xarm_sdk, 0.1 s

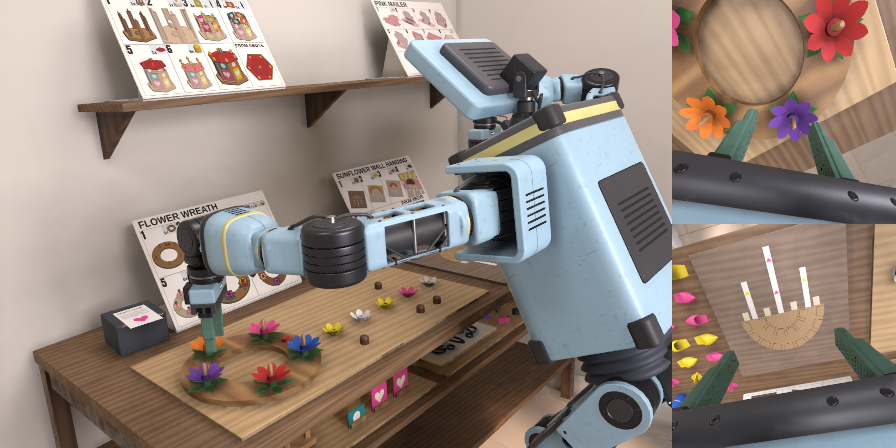R 424 -370 285, 0 0 -100, 0 100 0, 110. L 443 617 113, 0 0 -100, -69 72 0, 59. Base. Camera -467 1177 600, 68 -69 -26, -72 -69 -6
right.set_servo_cartesian([423.9, -369.8, 285.3, -180.0, 0.1, 180.0])
right.set_gripper_position(850)
left.set_servo_cartesian([443.1, 616.8, 112.6, 180.0, 0.3, -136.4])
left.set_gripper_position(456)
base.move(0.0, 0.0, 0.0)

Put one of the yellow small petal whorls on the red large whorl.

right.set_servo_cartesian([424.1, -369.9, 285.2, -180.0, 0.1, 180.0])
left.set_servo_cartesian([438.7, 566.9, 114.7, 180.1, 0.1, -135.9])
left.set_gripper_position(447)
base.move(-0.1, 0.2, 0.0)
